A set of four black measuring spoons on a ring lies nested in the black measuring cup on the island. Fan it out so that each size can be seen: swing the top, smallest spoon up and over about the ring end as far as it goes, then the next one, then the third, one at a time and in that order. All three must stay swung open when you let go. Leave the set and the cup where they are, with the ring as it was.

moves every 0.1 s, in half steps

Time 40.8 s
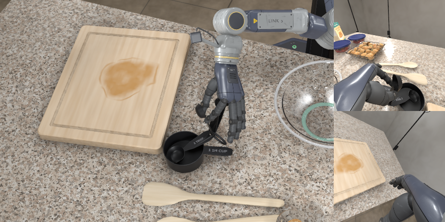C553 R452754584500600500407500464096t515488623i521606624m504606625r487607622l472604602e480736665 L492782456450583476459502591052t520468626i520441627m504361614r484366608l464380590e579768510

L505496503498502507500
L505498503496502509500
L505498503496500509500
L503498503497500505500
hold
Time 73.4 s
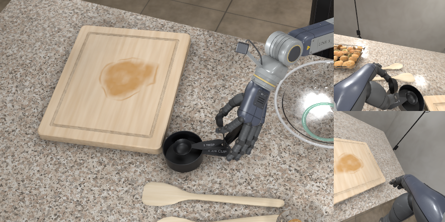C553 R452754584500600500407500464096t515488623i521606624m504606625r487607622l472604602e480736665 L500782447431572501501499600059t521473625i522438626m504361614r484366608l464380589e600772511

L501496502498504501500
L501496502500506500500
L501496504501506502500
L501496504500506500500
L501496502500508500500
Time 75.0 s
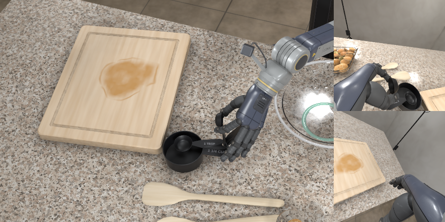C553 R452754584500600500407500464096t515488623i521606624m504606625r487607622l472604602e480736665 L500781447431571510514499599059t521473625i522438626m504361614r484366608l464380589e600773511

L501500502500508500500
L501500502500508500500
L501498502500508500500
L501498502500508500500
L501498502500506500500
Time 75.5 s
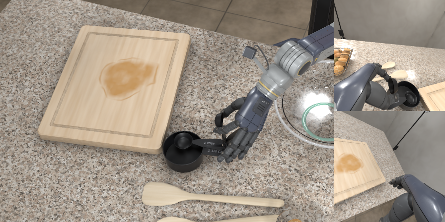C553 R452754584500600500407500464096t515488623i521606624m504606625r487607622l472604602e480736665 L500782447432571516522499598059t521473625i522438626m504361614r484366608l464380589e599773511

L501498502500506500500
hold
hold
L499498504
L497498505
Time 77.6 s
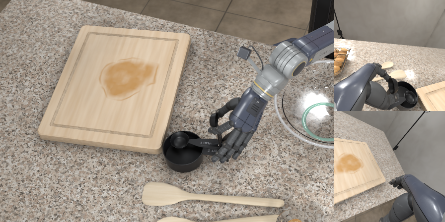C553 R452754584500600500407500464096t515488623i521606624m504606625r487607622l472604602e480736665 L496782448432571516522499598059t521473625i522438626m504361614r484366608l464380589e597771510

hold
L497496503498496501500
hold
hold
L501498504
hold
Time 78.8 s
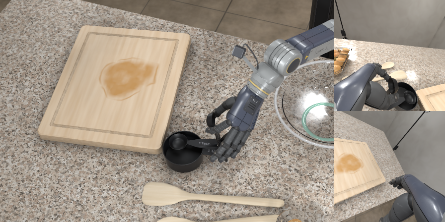C553 R452754584500600500407500464096t515488623i521606624m504606625r487607622l472604602e480736665 L495782448432572513518499598059t521473625i522438626m504361614r484366608l464380589e596771510

L497496505498496499500
L497496505498496501500
L497498503500494500500
L497498503499496498500
L499498504498496499500
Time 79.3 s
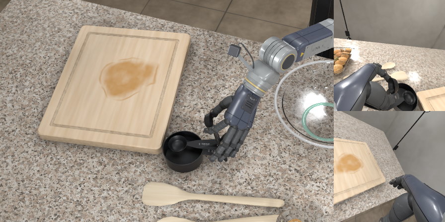C553 R452754584500600500407500464096t515488623i521606624m504606625r487607622l472604602e480736665 L493782448432573509514500599059t521473625i522438626m504361614r484366608l464380589e595770510

L501498504
hold
hold
hold
L501498502500498500500
L502498501500496500500
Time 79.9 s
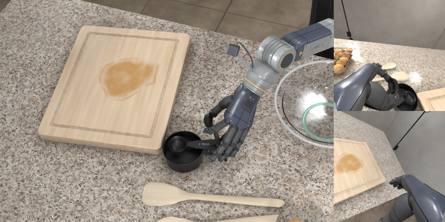C553 R452754584500600500407500464096t515488623i521606624m504606625r487607622l472604602e480736665 L493782448432573508512501599058t521473625i522438626m504361614r484366608l464380589e595771510

L503498503500496500500
L503498503500496500500
L503498503500494500500
L503498503500494500500
L502498501500496500500
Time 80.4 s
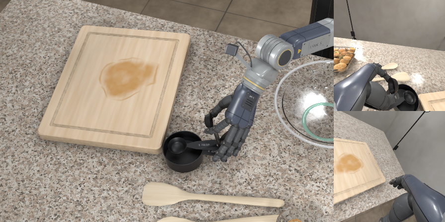C553 R452754584500600500407500464096t515488623i521606624m504606625r487607622l472604602e480736665 L494782448432573505507500600058t521473625i522438626m504361614r484366608l464380589e596771510

hold
L503496503500498500500
L503496503
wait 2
L501498504
L501500504
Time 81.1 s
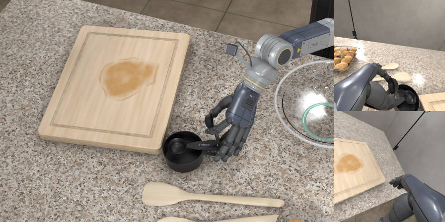C553 R452754584500600500407500464096t515488623i521606624m504606625r487607622l472604602e480736665 L494782448432573504506500600058t521473625i522438626m504361614r484366608l464380589e596771510

L503500503
L505500503t500501500
L507500502501500502500
L509498502
L511498503499500504500t500498500
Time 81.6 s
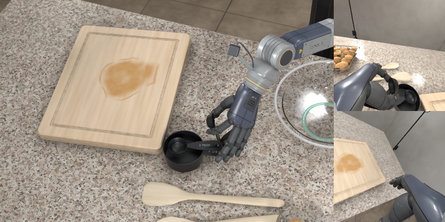C553 R452754584500600500407500464096t515488623i521606624m504606625r487607622l472604602e480736665 L495783447431573504506500600059t521474625i522439626m504361614r484366608l464380589e597772510

L511498503499500504500
L513498502499498504500t500499500e511502501
L511496503499500504500
L509496502
L507498502501500502500
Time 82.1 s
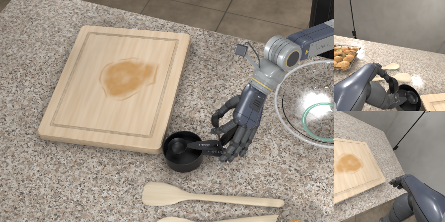C553 R452754584500600500407500464096t515488623i521606624m504606625r487607622l472604602e480736665 L498783447429570503506501600058t521473625i522439626m504361614r484366608l464380589e600773511

L505498503
hold
hold
L499496504500502500500
L495494504500504500500
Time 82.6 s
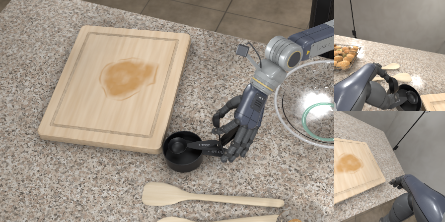C553 R452754584500600500407500464096t515488623i521606624m504606625r487607622l472604602e480736665 L498783447428570504506500600058t521473625i522439626m504361614r484366608l464380589e600773512

L492494502
L493494504499500496500
L493494504
L493496506497498497500
L496498507
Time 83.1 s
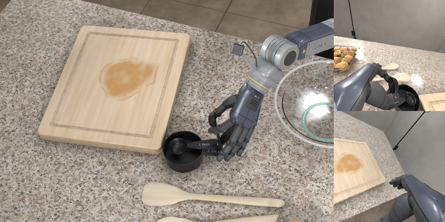C553 R452754584500600500407500464096t515488623i521606624m504606625r487607622l472604602e480736665 L496782448430572504506501600058t521473625i522439626m504361614r484366608l464380589e598772511

L496496507498496499500
L500498506499494498500
L500498508500494500500
L502498508500494500500
L502498508
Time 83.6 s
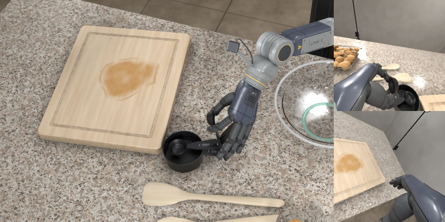C553 R452754584500600500407500464096t515488623i521606624m504606625r487607622l472604602e480736665 L495782449431572500501501600058t521473625i522439626m504361614r484366608l464380589e598772511

L502498506500498500500
L502498506500498500500
hold
hold
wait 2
L502498506
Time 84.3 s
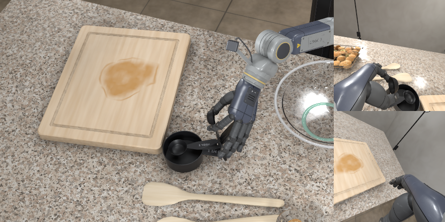C553 R452754584500600500407500464096t515488623i521606624m504606625r487607622l472604602e480736665 L495782449431572499500501600058t521473625i522439626m504361614r484366608l464380589e598772511

L500498508
L501498510
L501498510
L501500510
L501500510
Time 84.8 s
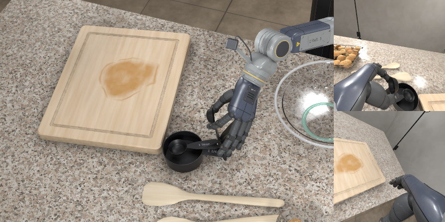C553 R452754584500600500407500464096t515488623i521606624m504606625r487607622l472604602e480736665 L495783451431572499500501600058t521473625i522439626m504361614r484366608l464380589e598773511

L500498508
L500496508
hold
L502498506t500501500
L501498504
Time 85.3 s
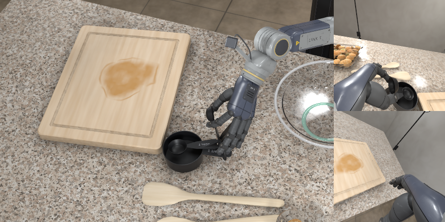C553 R452754584500600500407500464096t515488623i521606624m504606625r487607622l472604602e480736665 L495783452431572499500501600058t521473625i522439626m504361614r484366608l464380589e598774511

hold
hold
hold
L502496499
L501496496t500499500
L502498493
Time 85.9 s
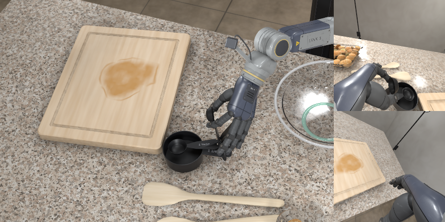C553 R452754584500600500407500464096t515488623i521606624m504606625r487607622l472604602e480736665 L495783452431572499500501600059t521474625i522439626m504361614r484366608l464380589e598773511

L502498493e497492497
L502498491e497490497
L502498491i500501500
L502498493
L501498496
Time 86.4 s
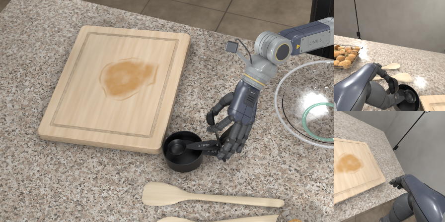C553 R452754584500600500407500464096t515488623i521606624m504606625r487607622l472604602e480736665 L495783449431572499500501600058t521474625i522440626m504361614r484366608l464380589e597772511

L501498498
L501498498t500501501i500501500
L506498498499500502500t500501500
L510498499
L513498501501498502500i500501500
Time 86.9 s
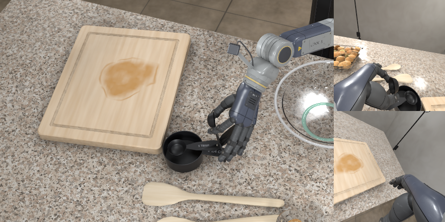C553 R452754584500600500407500464096t515488623i521606624m504606625r487607622l472604602e480736665 L496783447430572499500502600059t521475625i522440626m504361614r484366608l464380589e598772511

L513496502501500504500t500499500
L511498503501500504500
L509498504i500501499
hold
hold
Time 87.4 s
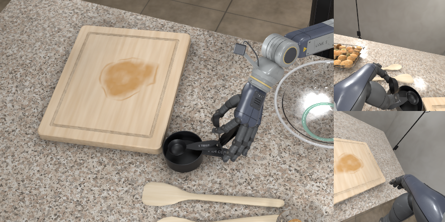C553 R452754584500600500407500464096t515488623i521606624m504606625r487607622l472604602e480736665 L498783447429570499500501600058t521474625i522441625m504361614r484366608l464380589e600774512

hold
L503498503499500502500
L507498502499500504500
L511498503500500506500
L511498503500500508500t501499500
L513500502500500508500
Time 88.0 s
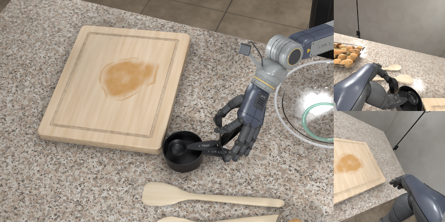C553 R452754584500600500407500464096t515488623i521606624m504606625r487607622l472604602e480736665 L499783447426567499500501600058t521474625i522441625m504361614r484366608l464380589e602776513

L518500503501500510500
L518500503499500513500t500501500
L517500501499500511500
L515502502501500510500
L514500504501500510500
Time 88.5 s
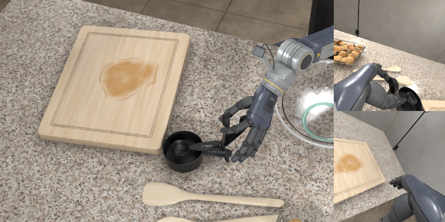C553 R452754584500600500407500464096t515488623i521606624m504606625r487607622l472604602e480736665 L503783447420560499499501600059t521475625i522441625m504361614r484366608l464380589e606782516

L511500503500500508500t500499500e512508507
L509500502500500506500
L507500502
L505500503499500502500
hold
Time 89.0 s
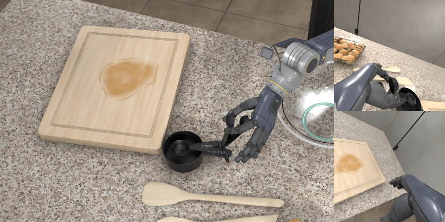C553 R452754584500600500407500464096t515488623i521606624m504606625r487607622l472604602e480736665 L505784447416555499499501600058t522474625i522441625m504361614r484366608l464380589e608784518

L501498504
hold
hold
L501498504
L502498506
L502498508
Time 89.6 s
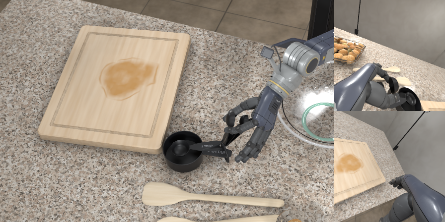C553 R452754584500600500407500464096t515488623i521606624m504606625r487607622l472604602e480736665 L505784448416555499499501600058t522474625i522441625m504361614r484366608l464380589e609784518

L502498508
L500500508
hold
L502498506
L502498508
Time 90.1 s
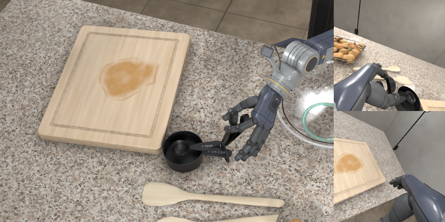C553 R452754584500600500407500464096t515488623i521606624m504606625r487607622l472604602e480736665 L505784449416555499499501600058t522474625i522441625m504361614r484366608l464380589e609785519

hold
L502498506
L500498506
hold
L501498504
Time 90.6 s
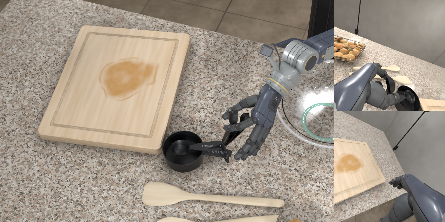C553 R452754584500600500407500464096t515488623i521606624m504606625r487607622l472604602e480736665 L505785450416555499499501600058t522474625i522441625m504361614r484366608l464380589e609785519

hold
hold
hold
hold
hold
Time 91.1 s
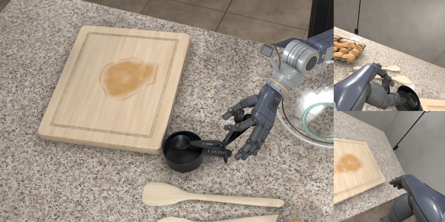C553 R452754584500600500407500464096t515488623i521606624m504606625r487607622l472604602e480736665 L505785450416555499499501600058t522474625i522441625m504361614r484366608l464380589e609785519

hold
Li499498500
hold
hold
Li500499500
Li500499500
Li500498500
hold
Li500498501
Lt500499499i500499500
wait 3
L501498504499502496500
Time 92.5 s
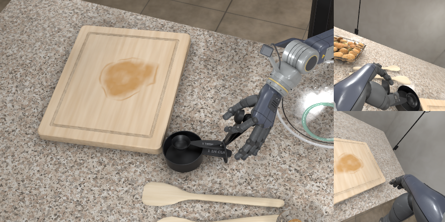C553 R452754584500600500407500464096t515488623i521606624m504606625r487607622l472604602e480736665 L505785450416555499499501600059t522473624i521437625m504361614r484366608l464380589e609785519

L501498504499502490500
L501498504498502486500
L501498502497502484500
L501500502499504482500
L501498504498504480500
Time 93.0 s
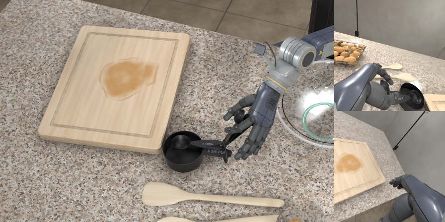C553 R452754584500600500407500464096t515488623i521606624m504606625r487607622l472604602e480736665 L505785450424565500502502600059t522473624i521437625m504361614r484366608l464380589e608780516

L501500504496504478500
L501500502495504476500e489464482
L501498502497504476500
L503498503497504476500
L505500503497504474500
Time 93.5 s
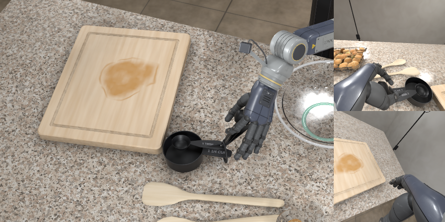C553 R452754584500600500407500464096t515488623i521606624m504606625r487607622l472604602e480736665 L506786450441580501506504600059t522473624i521437625m504361614r484366608l464380589e605772512

L503498503497506474500
L503498503498504478500
L503498503496504480500
L502498501496504480500
L502498501497504482500
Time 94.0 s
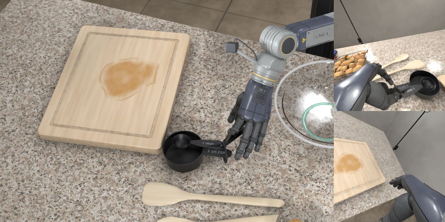C553 R452754584500600500407500464096t515488623i521606624m504606625r487607622l472604602e480736665 L507787450457590500511505599059t522473624i521437625m504361614r484366608l464380589e601764509

L501498504498502486500
L503498503499500490500e490480495
L501496504498502494500
L501496504
L501498504500500500500
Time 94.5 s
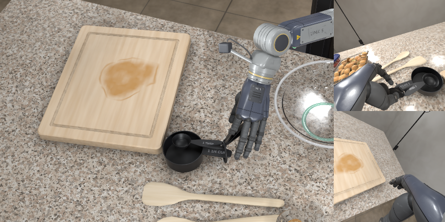C553 R452754584500600500407500464096t515488623i521606624m504606625r487607622l472604602e480736665 L508787450467594500514505599059t522473624i521437625m504361614r484366608l464380589e599761508

hold
hold
L501498502501500496500
L501498504501500489500
L503498503502500485500
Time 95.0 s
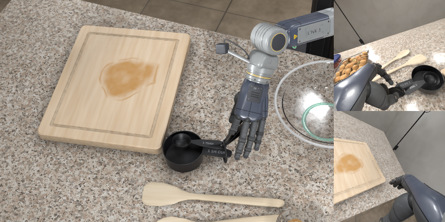C553 R452754584500600500407500464096t515488623i521606624m504606625r487607622l472604602e480736665 L508787450471596501514504599059t522473624i521437625m504361614r484366608l464380589e597759507

L502498501501502483500
L501498504501502481500
L503498503501500481500
L503498503502500485500
L503498503501500489500
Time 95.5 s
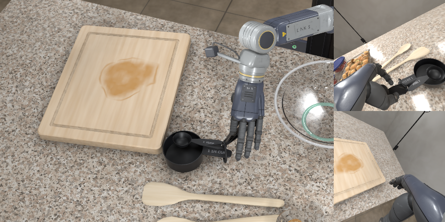C553 R452754584500600500407500464096t515488623i521606624m504606625r487607622l472604602e480736665 L509788450487599503515499599059t522473624i521437625m504361614r484366608l464380589e591754507

L501496504500500494500
hold
hold
hold
hold
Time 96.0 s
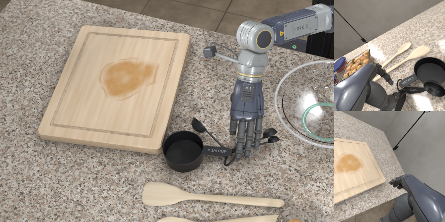C553 R452754584500600500407500464096t515488623i521606624m504606625r487607622l472604602e480736665 L509787450489599503515499599059t522473624i521437625m504361614r484366608l464380589e590753506

hold
hold
hold
hold
hold
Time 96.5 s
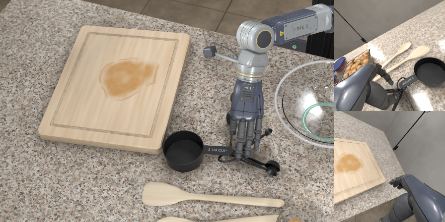C553 R452754584500600500407500464096t515488623i521606624m504606625r487607622l472604602e480736665 L509787450489599503515499599059t522473624i521437625m504361614r484366608l464380589e590753506

L503502497
L511518466495500497500
L519536436490502493500e484508501
L519544430489502491500e478510502
L518542439488500493500e480510502
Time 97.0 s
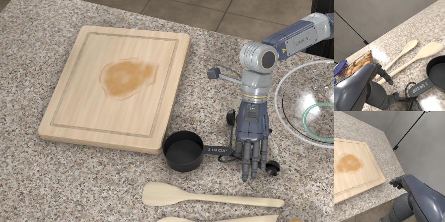C553 R452754584500600500407500464096t515488623i521606624m504606625r487607622l472604602e480736665 L512794438494600498516503599059t522473624i521437625m504361614r484366608l464380589e587755507

L513538459488500493500
L509534474488500493500
L504534491491500496500
L502536499
L502532501
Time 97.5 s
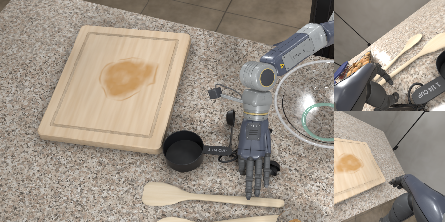C553 R452754584500600500407500464096t515488623i521606624m504606625r487607622l472604602e480736665 L514805431498599490516510598059t522473624i521437625m504361614r484366608l464380589e585760507

L501522504
L502510508
L503500510
L504498513
L504498522
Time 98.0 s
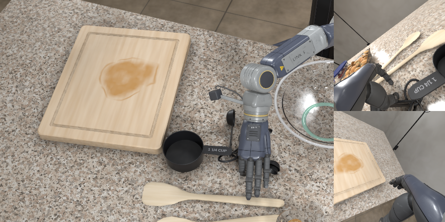C553 R452754584500600500407500464096t515488623i521606624m504606625r487607622l472604602e480736665 L514809433498599490516511598059t522473624i521437625m504361614r484366608l464380589e587762508

L506498527
L506496529
L506496536
L507498540e521500500
L508498543e521498500
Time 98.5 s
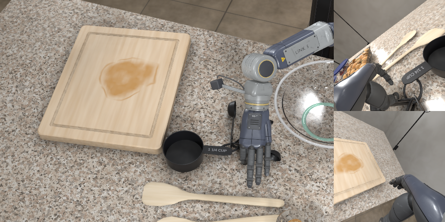C553 R452754584500600500407500464096t515488623i521606624m504606625r487607622l472604602e480736665 L516809441498599490516511598059t522473624i521437625m504361614r484366608l464380589e593763508

L506496544t500499500
L504498530
Lt500500501
hold
Lt499501500
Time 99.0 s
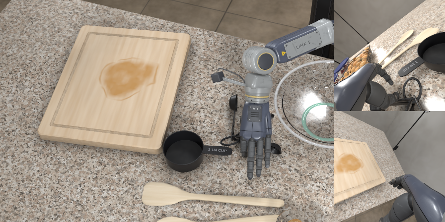C553 R452754584500600500407500464096t515488623i521606624m504606625r487607622l472604602e480736665 L516809446498599490516510598058t522472625i521437625m504361614r484366608l464380589e596763508

Lt499503500
hold
Lt500499501i500501500
Lt500499501
Lt500498500i500501500
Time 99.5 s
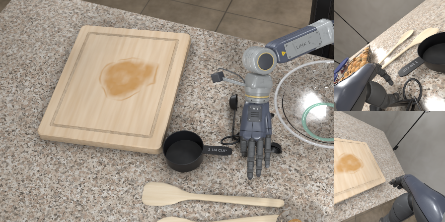C553 R452754584500600500407500464096t515488623i521606624m504606625r487607622l472604602e480736665 L516809446498599490516510598059t521473626i521438625m504361614r484366608l464380589e596763508

Lt500495500i500501500
Lt500494499i500501500
Lt500495499i500501500
Lt500496499i500501500
Li500501500
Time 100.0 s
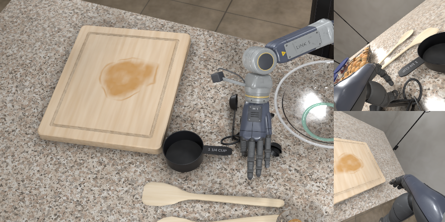C553 R452754584500600500407500464096t515488623i521606624m504606625r487607622l472604602e480736665 L516809446498599490516510598051t521467624i521439625m504361614r484366608l464380589e596763508

Li500501500
Li500501500
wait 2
L501488502502488499500
L501478502504476499500
L497476503504472499500
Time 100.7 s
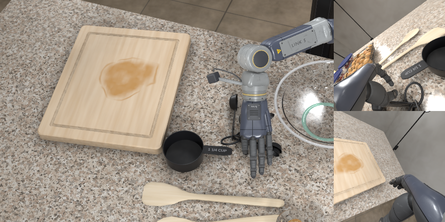C553 R452754584500600500407500464096t515488623i521606624m504606625r487607622l472604602e480736665 L516806446500600492505508600050t521466624i521440625m504361614r484366608l464380589e593762508

L497482503504472499500
L493488506506470500500
L488490510507468502500
L482492516507466502500
L479494521507464502500e437482506
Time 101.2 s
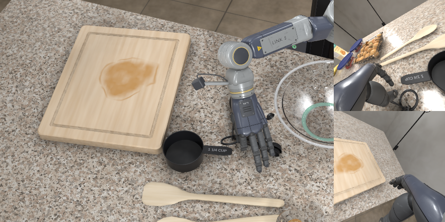C553 R452754584500600500407500464096t515488623i521606624m504606625r487607622l472604602e480736665 L513804449500600498474502597050t521466624i521440625m504361614r484366608l464380589e580759508

L479494521506466500500
L484496517506468500500
L491502511504478501500
L498506507502488501500
L501510504502492501500
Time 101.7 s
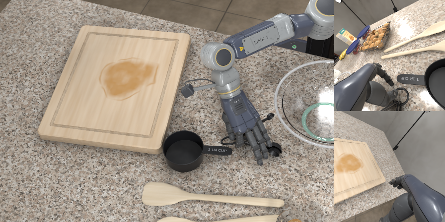C553 R452754584500600500407500464096t515488623i521606624m504606625r487607622l472604602e480736665 L510805452499600502454497589050t521466624i521440625m504361614r484366608l464380589e569757510

L501512504502494501500
L501508504
hold
hold
hold
L502500506
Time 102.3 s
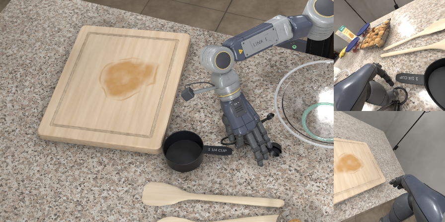C553 R452754584500600500407500464096t515488623i521606624m504606625r487607622l472604602e480736665 L509806452499600503452496588050t521466624i521440625m504361614r484366608l464380589e568758510

L500502508498498501500
L500506508
L501506504
L502504501
hold
